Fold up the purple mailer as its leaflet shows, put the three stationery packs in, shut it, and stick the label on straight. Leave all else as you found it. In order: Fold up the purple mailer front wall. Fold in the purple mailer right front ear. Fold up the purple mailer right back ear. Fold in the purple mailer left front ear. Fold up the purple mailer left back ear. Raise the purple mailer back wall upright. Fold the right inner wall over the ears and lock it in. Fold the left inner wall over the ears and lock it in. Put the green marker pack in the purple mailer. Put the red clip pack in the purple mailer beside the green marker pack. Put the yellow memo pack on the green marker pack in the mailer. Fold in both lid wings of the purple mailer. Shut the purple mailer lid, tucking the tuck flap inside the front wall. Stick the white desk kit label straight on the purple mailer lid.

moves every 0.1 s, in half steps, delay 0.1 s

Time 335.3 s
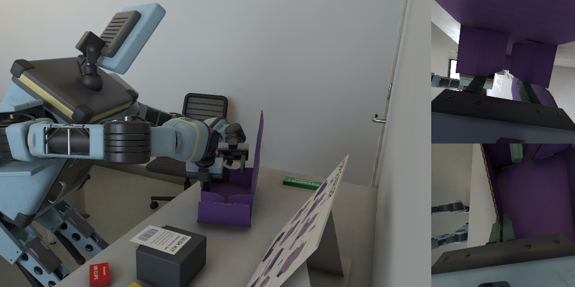C517 R498627518505594534599499489003e456560435 L519613534490532406599496488062e467602637

hold
L504528500504500504500
L504528500502502504496
L502528500
R500506500500500502512 L502528500504500502500
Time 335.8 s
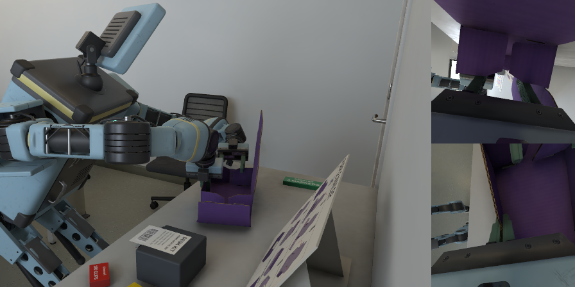C517 R498627518505594534599499489003e456560435 L519613534489532406599496488061e467603636

R500504500
R502500500500500500524
R504496498
R504488498
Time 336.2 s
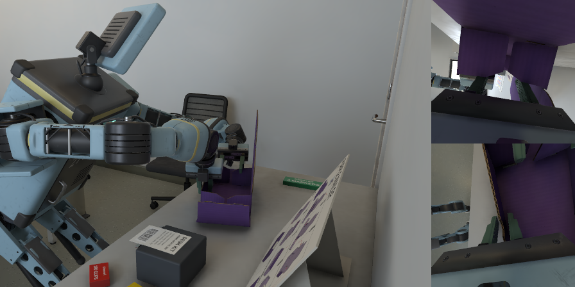C517 R498627518504594534599500489031e456560435 L519614534489532406599496487057e467603636

R504448496e494466497 Le498506498
R503408492500498498495
R504400474501484492500
R506416452504466482491
